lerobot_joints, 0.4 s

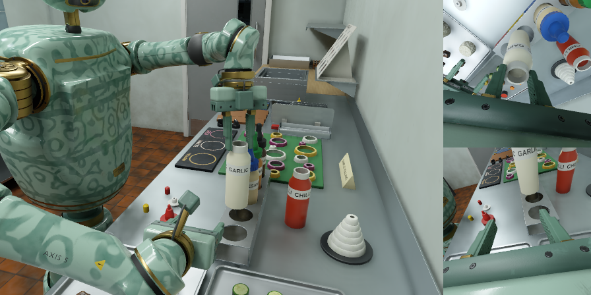R joints 87 64 -104 76 -35 85 -133, 488 -277 1009, 0 95 -30, 100 0 -1, 72. L joints 107 -10 -85 54 129 -106 39, 529 -119 1118, 9 -17 -98, 86 52 -1, 36. Torso joints 341. Base. Camera 648 -761 1387, -22 89 -39, 97 25 2
{"right_j1.pos": 86.6, "right_j2.pos": 63.5, "right_j3.pos": -103.6, "right_j4.pos": 76.5, "right_j5.pos": -35.3, "right_j6.pos": 84.6, "right_j7.pos": -133.3, "right_grip.pos": 66, "left_j1.pos": 106.7, "left_j2.pos": -9.8, "left_j3.pos": -84.6, "left_j4.pos": 53.9, "left_j5.pos": 128.7, "left_j6.pos": -106.1, "left_j7.pos": 39.2, "left_grip.pos": 33, "t1.pos": 341.4, "forward.pos": 0.0, "left.pos": 0.0, "turn_left.pos": 0.0}

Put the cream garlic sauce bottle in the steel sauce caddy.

{"right_j1.pos": 86.6, "right_j2.pos": 63.5, "right_j3.pos": -103.6, "right_j4.pos": 76.5, "right_j5.pos": -35.3, "right_j6.pos": 84.5, "right_j7.pos": -133.3, "right_grip.pos": 66, "left_j1.pos": 104.9, "left_j2.pos": -8.8, "left_j3.pos": -85.6, "left_j4.pos": 53.6, "left_j5.pos": 126.6, "left_j6.pos": -104.2, "left_j7.pos": 40.2, "left_grip.pos": 29, "t1.pos": 341.5, "forward.pos": 0.0, "left.pos": 0.1, "turn_left.pos": 0.0}
